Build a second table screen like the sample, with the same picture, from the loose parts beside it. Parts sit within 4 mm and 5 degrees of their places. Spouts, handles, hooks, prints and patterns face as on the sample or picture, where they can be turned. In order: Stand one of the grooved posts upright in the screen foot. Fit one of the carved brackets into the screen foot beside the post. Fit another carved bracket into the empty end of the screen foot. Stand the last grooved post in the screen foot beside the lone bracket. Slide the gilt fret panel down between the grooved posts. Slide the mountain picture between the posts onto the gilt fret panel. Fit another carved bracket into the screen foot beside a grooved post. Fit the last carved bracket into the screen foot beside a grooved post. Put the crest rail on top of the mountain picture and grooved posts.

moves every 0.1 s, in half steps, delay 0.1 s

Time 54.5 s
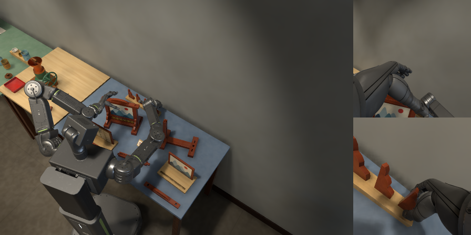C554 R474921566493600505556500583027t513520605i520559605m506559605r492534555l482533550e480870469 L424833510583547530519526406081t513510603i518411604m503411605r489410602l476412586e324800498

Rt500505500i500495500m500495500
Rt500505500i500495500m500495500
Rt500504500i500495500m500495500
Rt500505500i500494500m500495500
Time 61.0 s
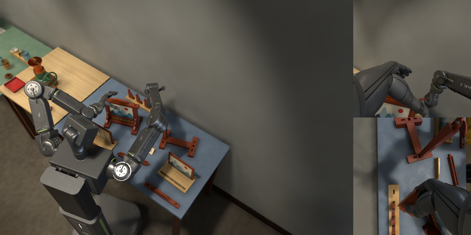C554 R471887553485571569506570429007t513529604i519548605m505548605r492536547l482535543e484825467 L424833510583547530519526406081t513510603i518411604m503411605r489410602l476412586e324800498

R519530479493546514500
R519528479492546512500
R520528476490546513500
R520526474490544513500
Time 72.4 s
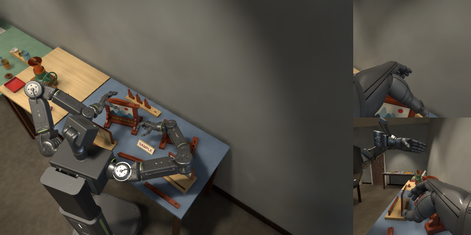C554 R456877486429564470437463568031t513518604i520561605m505561605r492534556l482532550e519839416 L424833510583547530519526406081t513510603i518411604m503411605r489410602l476412586e324800498

R497494499 L497494497
R497482499e500482504 L497482497e501484502
R497464499e500464504 L497464499e501466502
R497448499e499448503 L497446499e500450500
R497436499e500444500 L497436497e497444497
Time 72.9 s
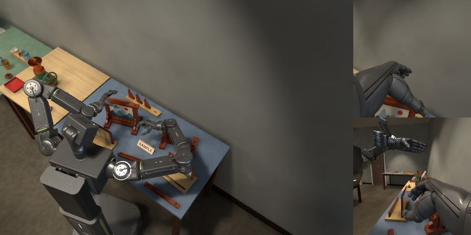C554 R456872487429564470437463568031t513518604i520561605m505561605r492534556l482532550e519834416 L424828510583547530519526406081t513510603i518411604m503411605r489410602l476412586e324795497

R497436499e500444500 L497436497e497444497
R497440499e499446503 L497442497e500446500
R497444499e499444503 L499444498e501448502
R497448499e499448503 L499448498e502450504
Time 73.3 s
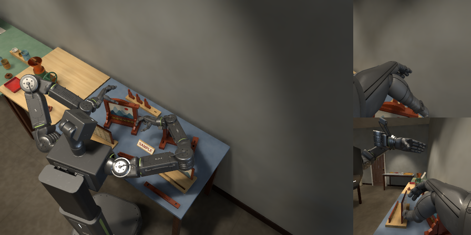C554 R456862487429564470437463568031t513518604i520561605m505561605r492534556l482532550e519825416 L424818510583547530519526406081t513510603i518411604m503411605r489410602l476412586e324786497

R499460498e500452504 L497460499e505454507
hold
hold
L497498499
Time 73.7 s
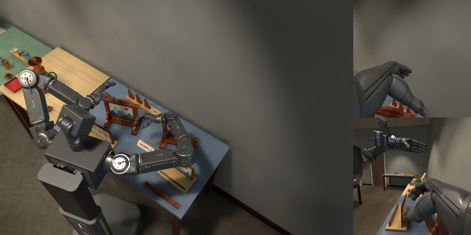C554 R456857487429564470437463568031t513518604i520561605m505561605r492534556l482532550e519819416 L424813510583547530519526405081t513510603i518411604m503411605r489410602l476412586e324780498

hold
hold
R497498497
hold
B501503501
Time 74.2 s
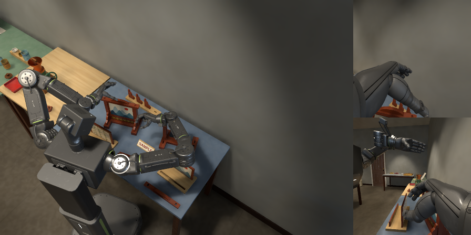C554 R456857487429564470437463568031t513518604i520561605m505561605r492534556l482532550e519819416 L424813510583547530519526406081t513510603i518411604m503411605r489410602l476412586e324780498

B503511505
B505522509
B507532513
B509542517
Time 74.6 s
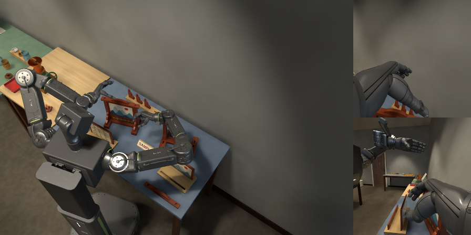C554 R448857492430564468436463567031t513518604i520561605m505561605r492534556l482532550e511819425 L415813515582547532522527406081t513510603i518411604m503411605r489410602l476412586e314780501

R490496502499500498500 B511550521
B512556523
R498498496 B512560525
B513564527
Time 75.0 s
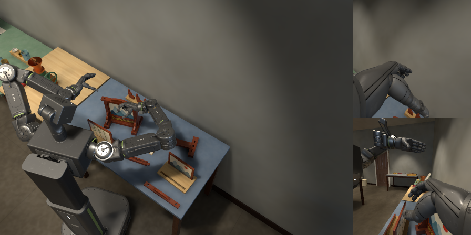C554 R420857509433564463431464562031t513518604i520561605m505561605r492534556l482532550e489819445 L386813530580547538528526408081t513510603i518411604m503411605r489410602l476412586e288780508

B514566528
B514566528
B513564527
B513561525
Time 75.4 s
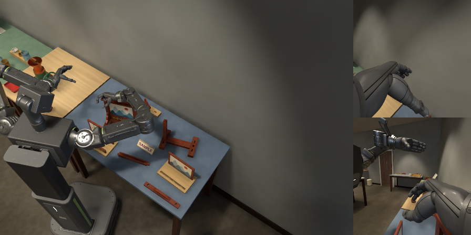C554 R386857526436564458426464556031t513518604i520561605m505561605r492534556l482532550e461819468 L350813544577547544536526410081t513510603i518411604m503411605r489410602l476412586e255780514

B512556523
B511550521
B509542518
B507533514
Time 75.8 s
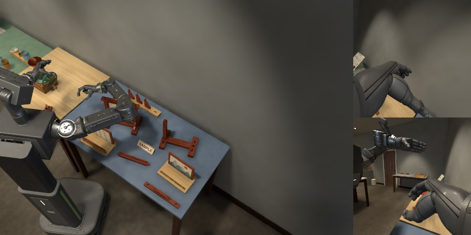C554 R359857537439564454422464552031t513518604i520561605m505561605r492534556l482532550e437819484 L322813553574547549541526413081t513510603i518411604m503411605r489410602l476412586e229780517

B505523510
B503513505
hold
hold
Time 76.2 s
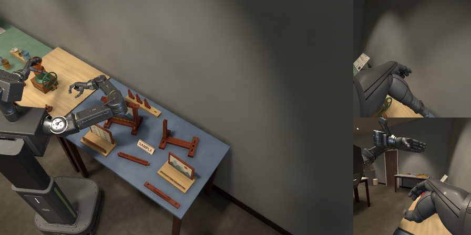C554 R350857540440564453421464550031t513518604i520561605m505561605r492534556l482532550e430819488 L313813555573547550543526414081t513510603i518411604m503411605r489410602l476412586e221780517

hold
hold
hold
hold
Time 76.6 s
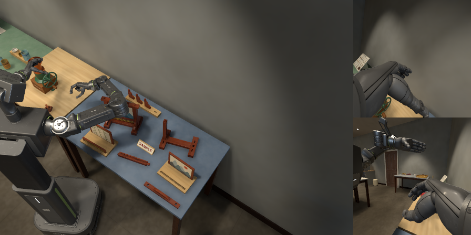C554 R352857540440564453422463550031t513518604i520561605m505561605r492534556l482532550e430819488 L315813555573547550543526414081t513510603i518411604m503411605r489410602l476412586e221780517

hold
hold
hold
R498498501
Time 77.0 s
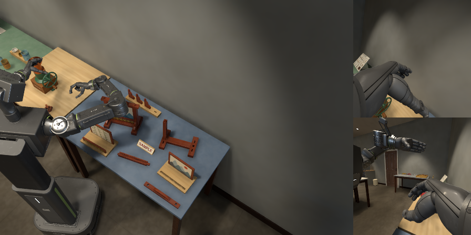C554 R351857540440564453422463550031t513518604i520561605m505561605r492534556l482532550e430819488 L314813555573547550543526414081t513510603i518411604m503411605r489410602l476412586e221780517

R496496510503506501500
R492494532508516503500
R489488561515530505500e494494511
R490484593520544507500e490486517
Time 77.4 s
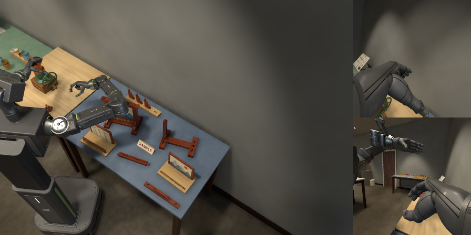C554 R350856545435565460426460555031t513518604i520561605m505561605r492534556l482532550e430819489 L314813555573547550543526414081t513510603i518411604m503411605r489410602l476412586e221780517

R497480625526560504500e489486520
R511480654528574499500e486484523
R535482674529588492500e483482527
R564486686528598484500e481480528
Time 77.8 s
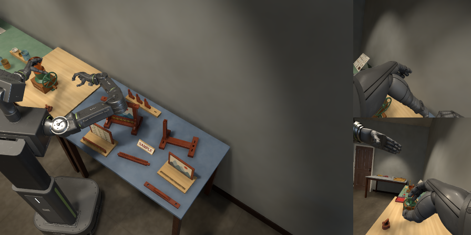C554 R352853571427568497451450572031t513518604i520561605m505561605r492534556l482532550e427816493 L314813555573547550543526414081t513510603i518411604m503411605r489410602l476412586e221780517

R597494683522606471500e481482528
R627504666511610460500e478476529
R654514637499612451500e476474530
R670524599485608445500e474474531
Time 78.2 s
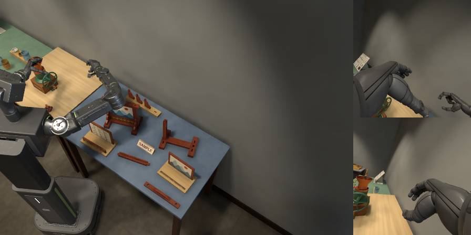C554 R372854601453578541490449586031t513518604i520561605m505561605r492534556l482532550e424812498 L314813555573547550543526414081t513510603i518411604m503411605r489410602l476412586e221780517

R676532556471602441500e475478528
R668536511455594441500e473478529
R650532473444584445500e472478527
R626526444438572452500e472478527
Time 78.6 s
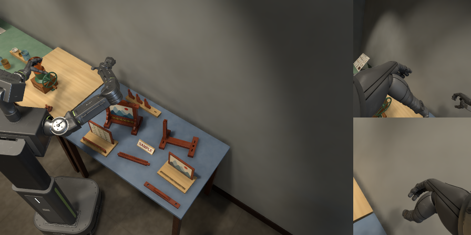C554 R402860607504594534526466590031t513518604i520561605m505561605r492534556l482532550e420808502 L314813555573547550543526414081t513510603i518411604m503411605r489410602l476412586e221780517

R599518425435560460500e473478524
R572510419438550467500e474480522
R550502424444538476500
R532498437455528482500
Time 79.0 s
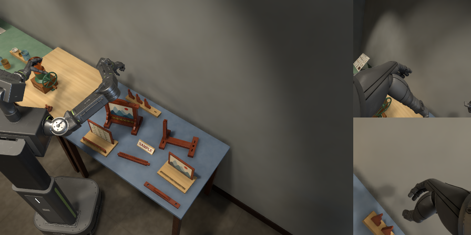C554 R417863594527596496550490586031t513518604i520561605m505561605r492534556l482532550e417805504 L314813555573547550543526414081t513510603i518411604m503411605r489410602l476412586e221780517

R519496453467518490500
R507496471480512493500
R503496486
hold
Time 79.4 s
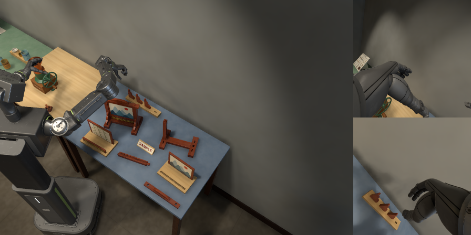C554 R420863587531593479557500583031t513518604i520561605m505561605r492534556l482532550e415803506 L314813555573547550543526414081t513510603i518411604m503411605r489410602l476412586e221780517

hold
hold
R500510500
R502526506
R504552514
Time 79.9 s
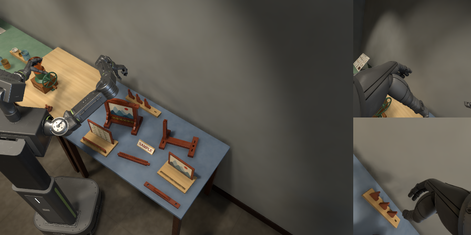C554 R420864587531593479557500582031t513518604i520561605m505561605r492534556l482532550e415804507 L314813555573547550543526414081t513510603i518411604m503411605r489410602l476412586e221780517

R508576523
R509600531e482564540
R513616536e480582541
R515624535e478596540
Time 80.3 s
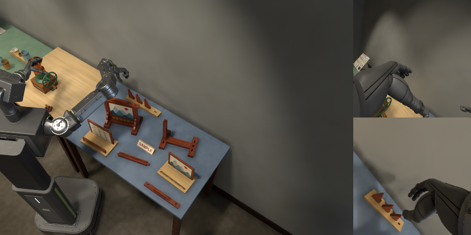C554 R422877592531593478557500582031t513518604i520561605m505561605r492534556l482532550e412813513 L314813555573547550543526414081t513510603i518411604m503411605r489410602l476412586e221780517

R516622532e469590539
R513610525
R510592518
R506568508
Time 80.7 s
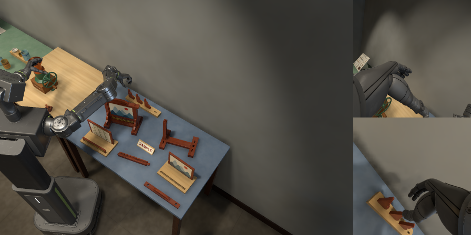C554 R424897598531593478557501582031t513518604i520561605m505561605r492534556l482532550e407827519 L314813555573547550543526414081t513510603i518411604m503411605r489410602l476412586e221780517

R503546503
hold
R499508498
hold
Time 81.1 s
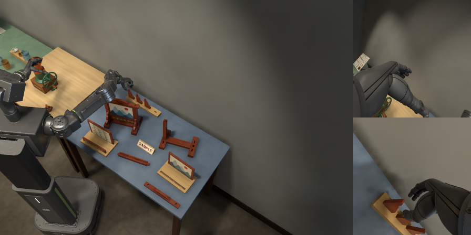C554 R425905599531593478557500582031t513518604i520561605m505561605r492534556l482532550e406831520 L314813555573547550543526414081t513510603i518411604m503411605r489410602l476412586e221780517

hold
R498498496
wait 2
R499504498
R499512498
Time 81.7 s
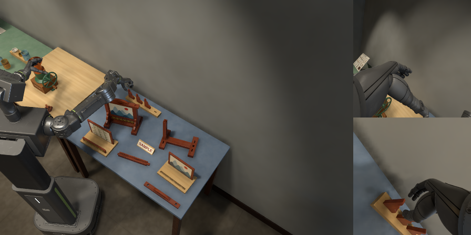C554 R425905599531593479557500582031t513518604i520561605m505561605r492534556l482532550e406831520 L314813555573547550543526414081t513510603i518411604m503411605r489410602l476412586e221780517

R499526498
R499536498
R501546497
R501548497
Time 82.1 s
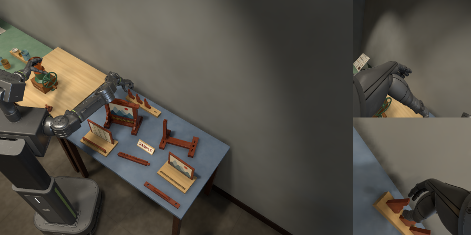C554 R425911599531593478557500582031t513518604i520561605m505561605r492534556l482532550e404835521 L314813555573547550543526414081t513510603i518411604m503411605r489410602l476412586e221780517

R502546495
R500538496502498499500
R500528496
R500518496
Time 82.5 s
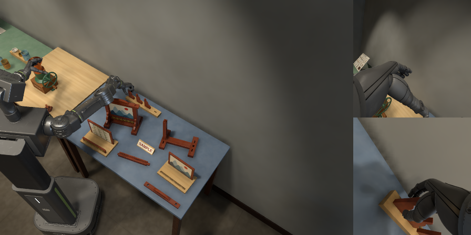C554 R426918598531593479556500583031t513518604i520561605m505561605r492534556l482532550e402840521 L314813555573547550543526414081t513510603i518411604m503411605r489410602l476412586e221780517

hold
hold
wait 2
Rt500504500i500496500m500496500
hold
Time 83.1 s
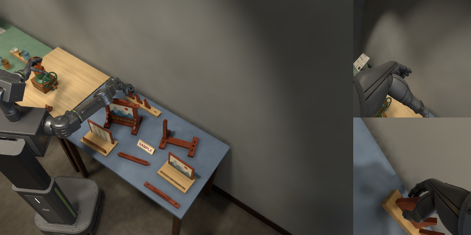C554 R426920598531593479556500583031t513518604i520561605m505561605r492534556l482532550e401841521 L314813555573547550543526414081t513510603i518411604m503411605r489410602l476412586e221780517

Ri500496500m500496500
R499498498t499503500i500496500m500496500
Rt499503500i500496500m500496500
Ri500496500m500496500
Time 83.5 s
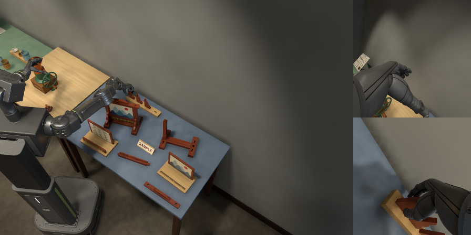C554 R426920598531593479556500583021t513522604i520556605m505556605r492534556l482532550e401841521 L314813555573547550543526414081t513510603i518411604m503411605r489410602l476412586e221780517

Rt500503500i500496500m500496500
R498498496t500503500i500496500m500496500
Rt500503500i500495500m500496500
Rt500503500i500495500m500495500
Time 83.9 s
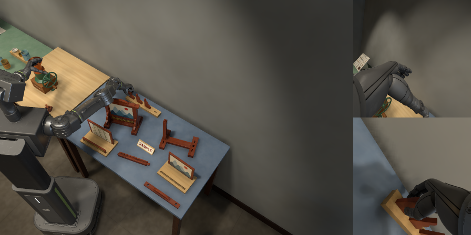C554 R426920598531593479556500583013t513525604i520551605m505551605r492534556l482532550e401841521 L314813555573547550543526414081t513510603i518411604m503411605r489410602l476412586e221780517

Rt500503500i500495500m500495500
Rt500499500i499500500m500495500
Rt501506498i499497499m500498499r500500499l500500499
Rt502515495i498494497m499496497r500500498l501500498
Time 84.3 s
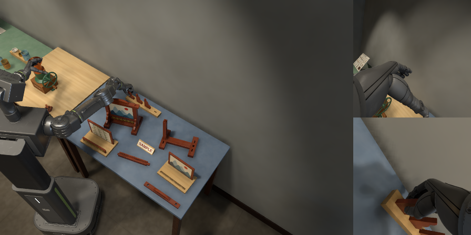C554 R426920598531593479556500583010t512525605i520548606m506547606r492534556l482532550e401841521 L314813555573547550543526414081t513510603i518411604m503411605r489410602l476412586e221780517

Rt502521493i498491497m499494496r500500497
Rm499493496l501501498
R498494496i499490497m500492496r500500498l501500498
R498488496t502517494i499489496r500500498
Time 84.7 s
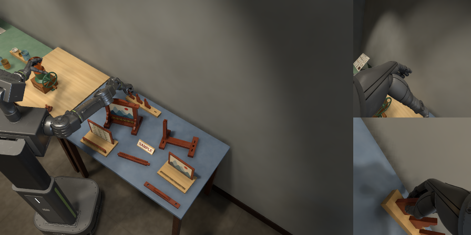C554 R426920598531593479556500583007t513529604i519548606m505548605r492534553l483533548e401841521 L314813555573547550543526414081t513510603i518411604m503411605r489410602l476412586e221780517

R498474496r500500498l500500498
R499458498
R497448499i497491496r500500498l500500498
R497450497
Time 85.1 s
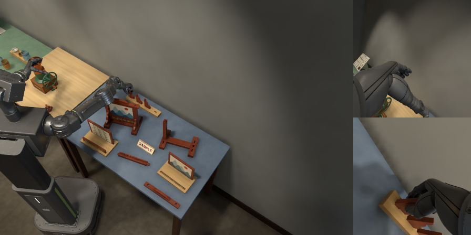C554 R426916598531593479556500583007t513528604i521547605m506548605r492533551l482533546e404838520 L314813555573547550543526414081t513510603i518411604m503411605r489410602l476412586e221780517

R498460496r500500498l500501498
hold
hold
R499496498r500501499l500501499
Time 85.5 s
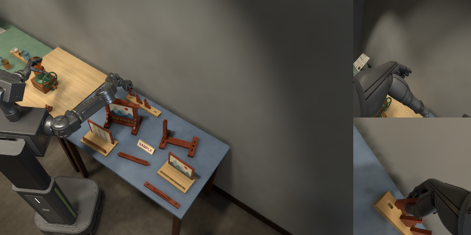C554 R426910598531593479556500583007t513528604i519548605m506548605r492533549l482534544e406835520 L314813555573547550543526414081t513510603i518411604m503411605r489410602l476412586e221780517

hold
hold
R498486496500496500500
R498470496500490500500r499501499
R498444496500482500500
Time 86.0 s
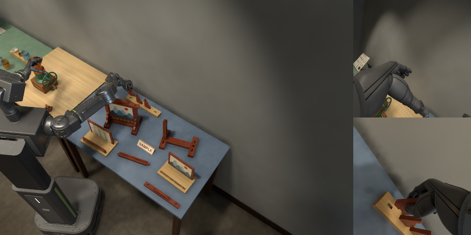C554 R426909598531593480555500583007t513528604i519548605m506548605r492534548l482535543e407834519 L314813555573547550543526414081t513510603i518411604m503411605r489410602l476412586e221780517

R497420497500472500500e537446474
R498402496500464500500
R498392494500458500500
R498400494500454500500
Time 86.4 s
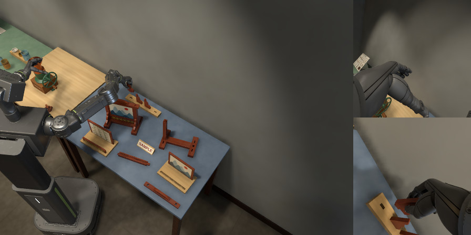C554 R426896598534593485541500591007t513528604i519548605m506548605r491535547l482535543e414824513 L314813555573547550543526414081t513510603i518411604m503411605r489410602l476412586e221779517

R498416494500452500500
R498440496500452500500
R498460496500452500500
R498472496500450500500
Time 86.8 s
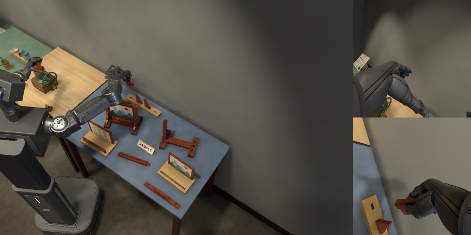C554 R426883598537593495514500599007t513528604i519548605m506548605r491535547l482535543e420820505 L314813555573547550543526414081t513510603i518411604m503411605r489410602l476412586e221779517

R498476496501450502500
R498478494501452502500e516494476
R498478494500452500500
R498478494500452500500
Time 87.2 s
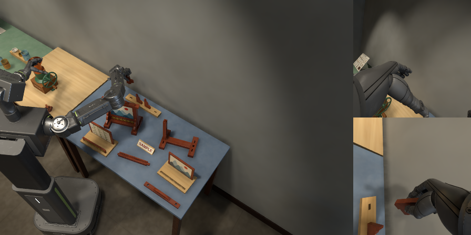C554 R426879598537593506485500599007t513528604i519548605m506548605r491535547l482535543e424819500 L314813555573547550543526414081t513510603i518411604m503411605r489410602l476412586e221780517

R500478496500452500500
R500478496500452500500
R500478496500452500500
R498480496500454500500
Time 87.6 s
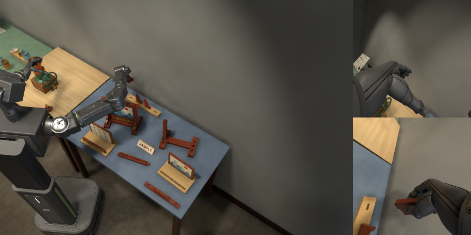C554 R426876598534593515458500591007t513528604i519548605m506548605r491535547l482535543e426820498 L314813555573547550543526414081t513510603i518411604m503411605r489410602l476412586e221780517

R498482496500458500500
R498484496503466501500
R498488496503474501500
hold
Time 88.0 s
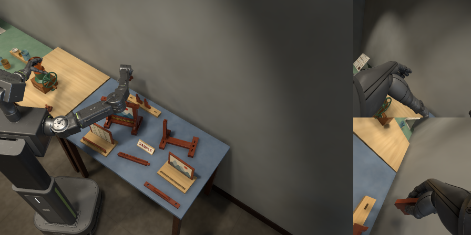C554 R426873598529593523438499579007t513528604i519548605m506548605r491535547l482535543e426823497 L314813555573547550543526414081t513510603i518411604m503411605r489410602l476412586e221780517

hold
hold
hold
hold
B499497499
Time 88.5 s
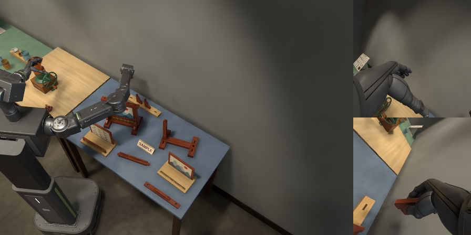C554 R426873598527593525435499576007t513528604i519548605m506548605r491535547l482535543e426823497 L314813555573547550543526414081t513510603i518411604m503411605r489410602l476412586e221780517

B497491498
B496485496
R505498496500500500500 B494479495
B492473493
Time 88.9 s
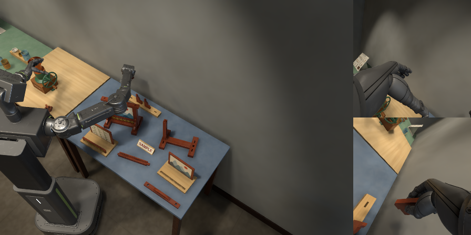C554 R431872596528593525436499577007t513528604i519548605m506548605r491535547l482535543e432823494 L319813553573547550542526413081t513510603i518411604m503411605r489410602l476412586e227780516

B490467492
B489462491
B487458490
B486453488
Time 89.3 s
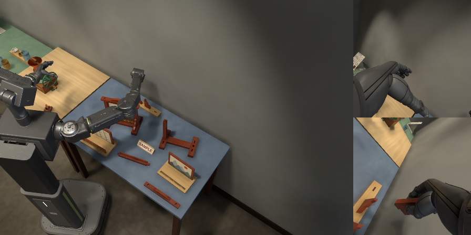C554 R450872587529593524438499578007t513528604i519548605m506548605r491535547l482535543e449823484 L336813547574547548540526412081t513510603i518411604m503411605r489410602l476412586e245780512

B484449487
B483445486
B482442485
B482440485
